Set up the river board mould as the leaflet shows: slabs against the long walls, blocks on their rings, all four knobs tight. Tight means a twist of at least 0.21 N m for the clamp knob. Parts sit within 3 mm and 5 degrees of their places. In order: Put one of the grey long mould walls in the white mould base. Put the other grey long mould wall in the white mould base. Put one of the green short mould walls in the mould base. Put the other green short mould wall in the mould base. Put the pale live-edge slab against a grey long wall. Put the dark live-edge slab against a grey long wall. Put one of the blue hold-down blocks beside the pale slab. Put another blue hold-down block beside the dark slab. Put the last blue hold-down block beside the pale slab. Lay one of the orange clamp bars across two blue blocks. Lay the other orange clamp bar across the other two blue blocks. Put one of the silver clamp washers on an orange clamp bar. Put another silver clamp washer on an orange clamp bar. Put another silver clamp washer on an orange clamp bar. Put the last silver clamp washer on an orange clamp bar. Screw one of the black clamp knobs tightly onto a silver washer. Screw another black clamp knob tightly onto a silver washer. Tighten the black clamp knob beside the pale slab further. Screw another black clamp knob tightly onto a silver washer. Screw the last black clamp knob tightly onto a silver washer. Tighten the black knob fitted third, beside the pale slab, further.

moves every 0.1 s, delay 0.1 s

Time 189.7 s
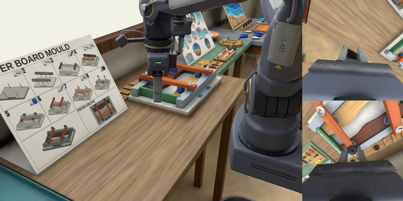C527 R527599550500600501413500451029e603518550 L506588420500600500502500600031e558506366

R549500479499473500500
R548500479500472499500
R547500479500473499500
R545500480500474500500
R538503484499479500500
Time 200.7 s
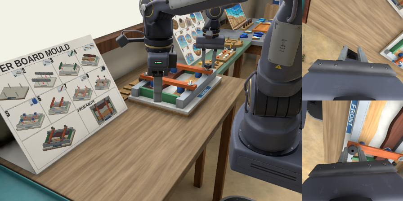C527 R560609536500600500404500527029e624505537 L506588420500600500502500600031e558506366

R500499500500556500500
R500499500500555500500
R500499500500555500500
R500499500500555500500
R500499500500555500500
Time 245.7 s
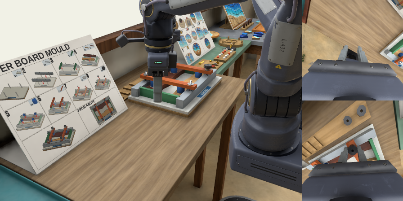C527 R518609560500600500587500549029e589520543 L506588419500600500502500600031e558506366

R500499500500555500500
R500499500500556500500
R500499500500556500500
R501499500500556500500
R501499500500556500500
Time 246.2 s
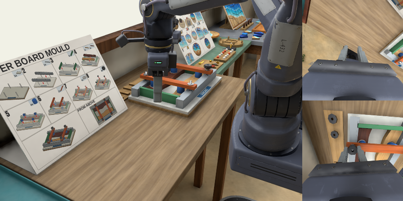C527 R518609560500600500589500455029e586518538 L506588419500600500502500600031e558506366

R501499500500556500500e494498490
R501499500500557500500
R501499500500555500500
R501499500500555500500
R501499499500552500500
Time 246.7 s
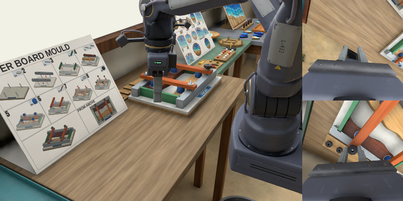C527 R518609560500600500521500402029e583516532 L506588420500600500502500600031e558506366

R501499499500533500500
R501499499500514500500
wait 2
R501499499500500500514
R501499499500500500508
hold
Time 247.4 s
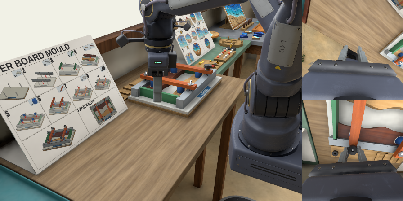C527 R518609560500600500471500404029e580516528 L506588420500600500502500600031e558506366

R501499499500499500500
R501499500500496500500
R501499501500478500500
R501500501500458500500
R501500500500447500500
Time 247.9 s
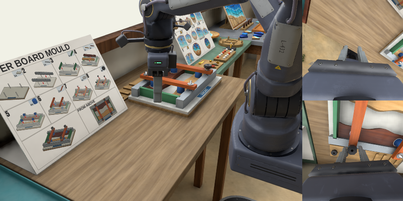C527 R518609560500600500482500402037e581516529 L506588419500600500502500600031e558506366

R501499500500445500500
R501499500500445500500
R502499500500446500500
R502499499500445500500
R501499499500445500500
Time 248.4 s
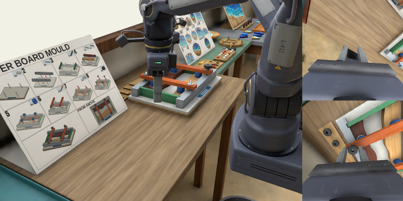C527 R518609560500600500571500430037e584517535 L506588419500600500502500600031e558506366

R501500500500444500500
R501500501500445500500
R501500500500444500500
R500499500500444500500e506507514
R501499499500444500500
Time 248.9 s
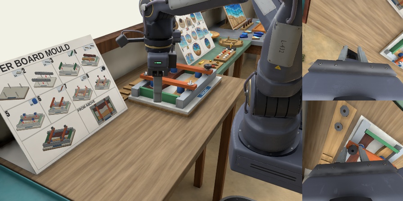C527 R518609560500600500598500519037e587519540 L506588419500600500502500600031e558506366

R501499500500446500500
R501500500500445500500
R501500500500444500500
R501499500500445500500
R501499499500444500500
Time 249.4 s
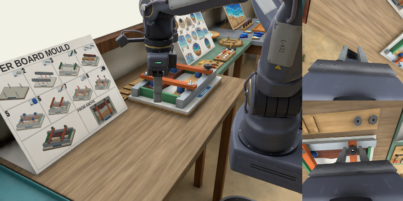C527 R518610560500600500539500592037e590522546 L506588419500600500502500600031e558506366

R501499500500445500500
R501500500500445500500e504510512
R501500500500445500500
R501500500500444500500
R501499499501445500500
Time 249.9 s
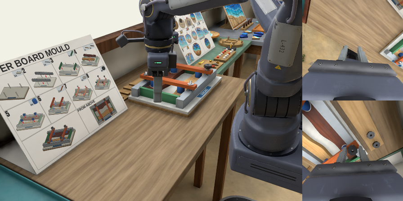C527 R518610560500600500444500583037e592526551 L506588420500600500502500600031e558506366

R501499499500445500500
R501499500500445500500
R501499500500445500500e503511511
R501500500500445500500
R501500500500445500500
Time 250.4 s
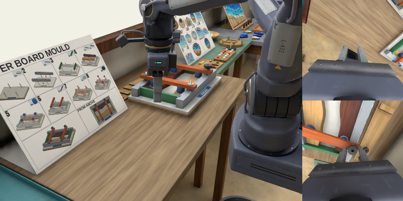C527 R518609560500600500400500500037e593530556 L506588419500600500502500600031e558506366

R500500499500445501500
R501499499500445500500
R501499500500445500500
R501499500500449500500e502512508
R501500500500467500500
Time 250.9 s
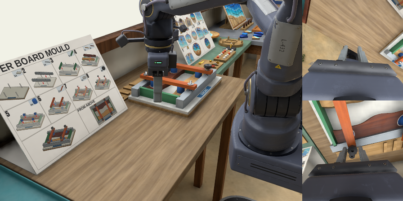C527 R518609560500600500445500417037e594535560 L506588419500600500502500600031e558506366

R501499499500487500500
hold
R501499500500500500463
hold
hold
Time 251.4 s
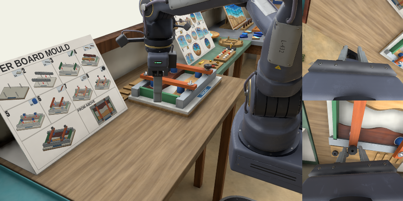C527 R518609560500600500472500404037e595537561 L506588420500600500502500600031e558506366

hold
hold
hold
hold
hold
R501499500500522500500
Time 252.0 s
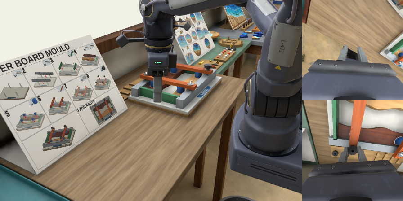C527 R518609560500600500472500404029e595537561 L506588419500600500502500600031e559506366

R501499500500544500500
R501500500500555500500
R501500500500555500500
R501499500500556500500
R501499500500555500500e498493494
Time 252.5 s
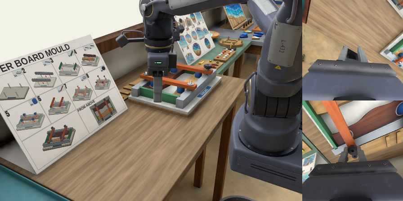C527 R518609560500600500418500443029e594533558 L506588419500600500502500600031e558506366

R501499500500556500500
R501499500500555500500
R501499500500555500500
R501499500500555500500
R501499500500556500500
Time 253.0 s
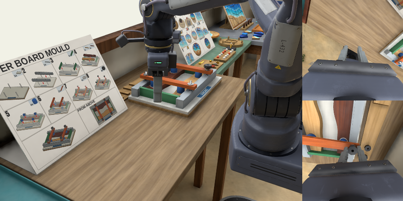C527 R518609560500600500407500537029e593528554 L506588419500600500502500600031e558506366

R501499500501555500500e496494492
R501499500500556500500
R501499500500556500500
R501499500500555500500
R501499499500556500500
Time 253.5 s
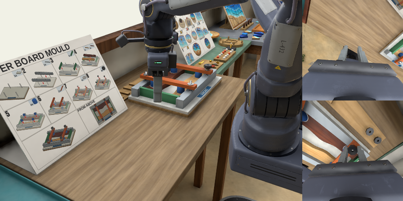C527 R518610560500600500479500598029e591525550 L506588419500600500502500600031e558506366

R500499499500555500500
R500499499500556500500
R501499500500554500500
R501499500500555500500e495496492
R501499500500555500500
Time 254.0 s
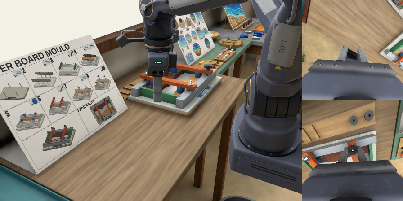C527 R518610560500600500570500571029e589521544 L506588420500600500502500600031e558506366

R501499500500556500500
R500499499500555500500
R500499499500556500500
R500499499500555500500
R500499499500555500500
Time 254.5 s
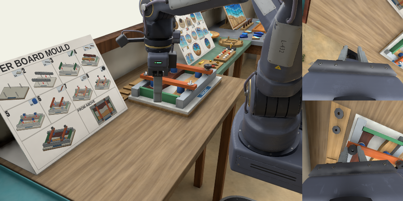C527 R518610560500600500600500491029e586518538 L506588419500600500502500600031e558506366

R501499499500555500500
R501499499500556500500e494498491
R501499499500555500500
R500499499500555500500
R500499499500555500500
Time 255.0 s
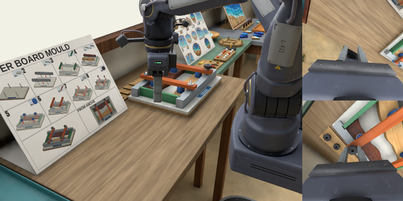C527 R518610560500600500539500408029e583516532 L506588420500600500502500600031e558506366

R500499499500552500500
R500499499500533500500
hold
hold
hold
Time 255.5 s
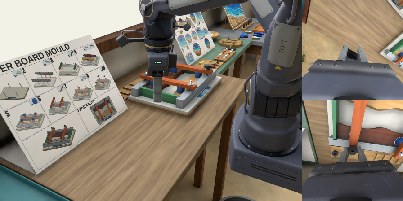C527 R518610560500600500472500404029e580516527 L506588420500600500502500600031e558506366

R500499499500500501500
hold
R500499499500500500515
R500499499500500500508
hold
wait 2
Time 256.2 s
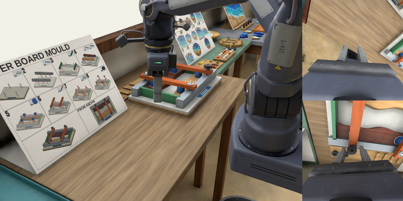C527 R517610560500600500471500404044e580516527 L506588419500600500502500600031e559506366

hold
R502500500500499501500
R502500500500484501500
R501499500500463500500
R501499501500449500500
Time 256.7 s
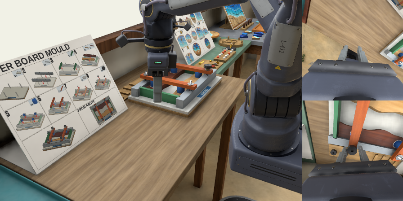C527 R518610560500600500486500401037e580516528 L506588419500600500502500600031e558506366

R501499501500445500500
R501499500500445500500
R501499499500445500500
R501499500500445500500
R501500500500445500500
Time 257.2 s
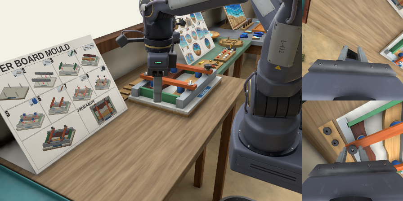C527 R518610560500600500573500432037e583517534 L506588419500600500502500600031e558506366

R501500500500444500500
R501500499500445500500
R501499500500444500500
R501499500500446500500
R501499500500461500500
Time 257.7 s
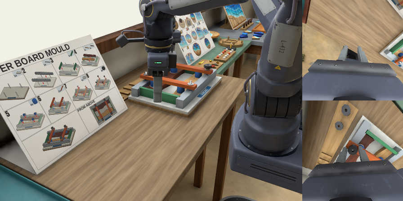C527 R518610560500600500597500524037e586519539 L506588419500600500502500600031e558506366

R501499500500482500500
hold
R501500500500500500463
R501500499
hold
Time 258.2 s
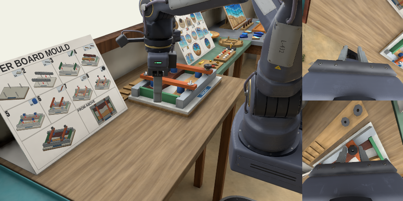C527 R518610560500600500588500548037e587520541 L506588419500600500502500600031e558506366

hold
hold
hold
R501499499500519500500
R501499499500535500500
R501499499500530500500
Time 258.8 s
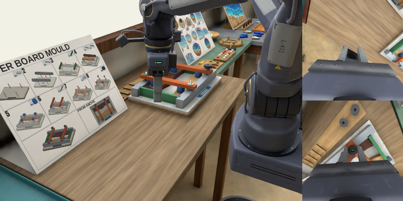C527 R518610560500600500594500533029e587519541 L506588420500600500502500600031e558506366

Re500501501
hold
hold
hold
R500499499500516500500
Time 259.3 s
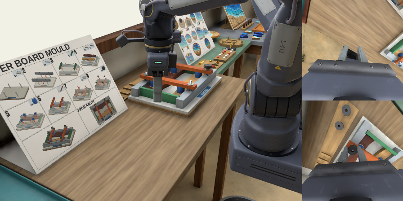C527 R518610560500600500599500516029e587519540 L506588420500600500502500600031e558506366

R500499499500529500500
R500499499500525500500
hold
hold
hold
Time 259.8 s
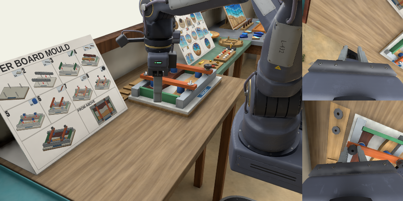C527 R518610560501600500599500489029e586518538 L506588420500600500502500600031e558506366

R500499499500501501514
R500499499500501501508
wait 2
R501499500
hold
R502495501
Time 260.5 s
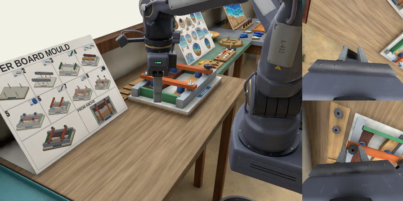C527 R518610560500600500599500488037e586518538 L506588419500600500502500600031e558506366

R502487500500499500500
R503477498500493500500
R507469496500483500500
R512471494500470500500
R517482491500458500500
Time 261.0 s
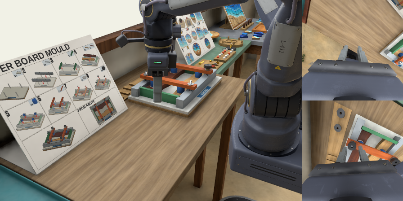C527 R518603559500600500600500495037e589515537 L506588419500600500502500600031e558506366

R519494489500451500500
R520498489500448500500
R520499490500449499500
R520499489500448499500
R519500488500448500500
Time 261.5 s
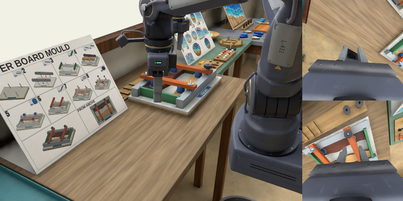C527 R528597554500600500568500574037e600511538 L506588419500600500502500600031e558506366

R519500489500449500500
R519499489500449500500e518498505
R520499489500448500500
R520500489500448500500
R519499489500449500500
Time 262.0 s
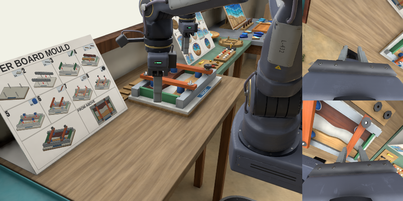C527 R537597549500600500482500598037e610509540 L506588419500600500502500600031e558506366

R519499489500448499500
R520499488500447499500
R520500488500448500500
R520500489500448500500
R520499489500448500500
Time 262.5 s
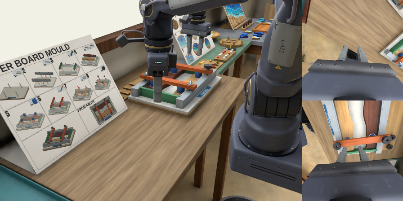C527 R547597543500600500411500545037e619507539 L506588419500600500502500600031e558506366

R520499489500447500500
R519499488500448500500
R519500488500447500500
R517503490500455500500
R514508493500466500500e508501501
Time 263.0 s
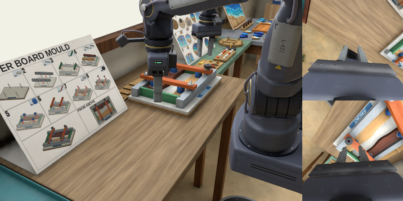C527 R557597538500600500410500457037e628505536 L506588419500600500502500600031e558506366

R508510496500480500500e502503505
R504508498
R501504499
hold
R501500500
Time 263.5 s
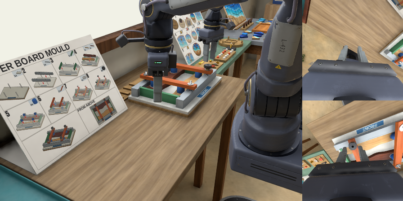C527 R560601536500600500429500429037e629505537 L506588419500600500502500600031e558506366

hold
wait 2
R500504500500501500500
R500509500500502500500
R500514500500502500500
R501517500500502500500
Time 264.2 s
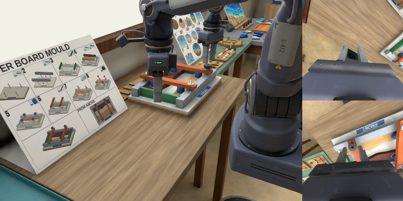C527 R560604536500600500428500431037e628506538 L506588419500600500502500600031e558506366

R501516500
R501511500
R501505500
hold
hold
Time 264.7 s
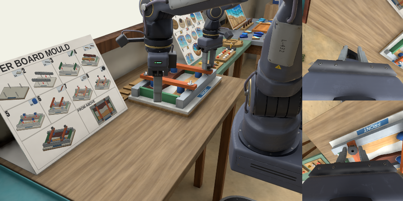C527 R560610536500600500427500432037e625508541 L506588420500600500502500600031e558506366

R501500500500500500463
hold
hold
hold
hold
hold
